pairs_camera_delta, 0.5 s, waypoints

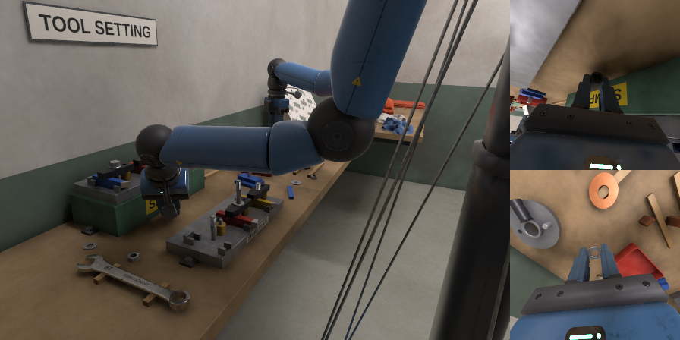R 76 -149 1264, -3 95 33, 55 28 -78, 24. L -197 88 779, -10 59 80, -99 2 -14, 20. Base. Camera 375, 3 -94 -33

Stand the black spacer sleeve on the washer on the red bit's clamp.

R: position x=+0 y=+0 z=+0 grip=-6 | L: position x=+10 y=-38 z=-18 rotation rx=-36.7 ry=+13.6 rz=+9.6 grip=-8 | base forward=+0 left=+0 turn_left=+0.0
